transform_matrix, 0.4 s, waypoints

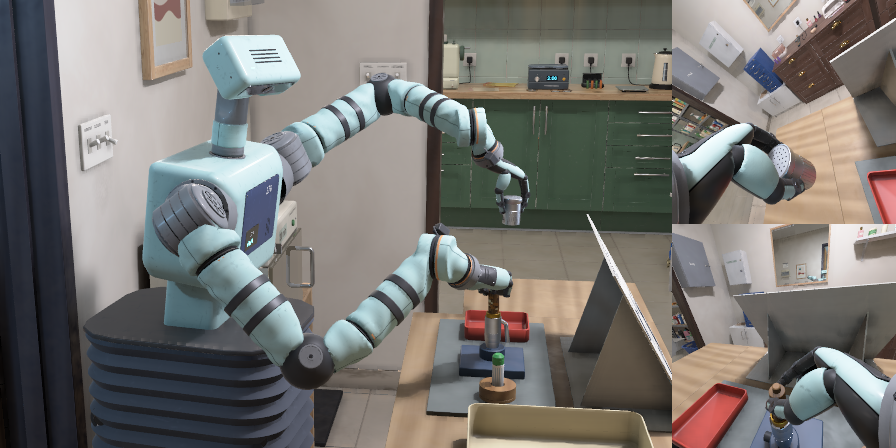R 545 49 158, -7 76 -64, 100 9 0, 6, tips 13 26 104, 14 52 105, 6 36 57. L 545 333 253, 0 0 -100, -76 -65 0, 28, tips 13 -20 104, 17 -61 106, 4 -59 105. Camera 726 -1706 729, -26 93 -24, 96 26 -1
right matrix: -0.057 0.996 -0.067 0.545 0.642 0.088 0.761 0.049 0.764 0.000 -0.645 0.158; gripper: 0.006; thumb: 0.013 0.026 0.104; index: 0.014 0.052 0.105; middle: 0.006 0.036 0.057
left matrix: 0.647 -0.763 -0.001 0.545 -0.763 -0.647 0.003 0.333 -0.003 -0.001 -1.000 0.253; gripper: 0.028; thumb: 0.013 -0.020 0.104; index: 0.017 -0.061 0.106; middle: 0.004 -0.059 0.105

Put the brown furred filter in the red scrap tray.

right matrix: -0.043 0.998 -0.052 0.535 0.640 0.067 0.765 0.090 0.767 -0.001 -0.642 0.192; gripper: 0.000; thumb: 0.015 0.043 0.098; index: 0.016 0.035 0.098; middle: 0.006 0.036 0.055
left gripper: 0.013; thumb: 0.014 -0.044 0.096; index: 0.017 -0.044 0.101; middle: 0.005 -0.051 0.103
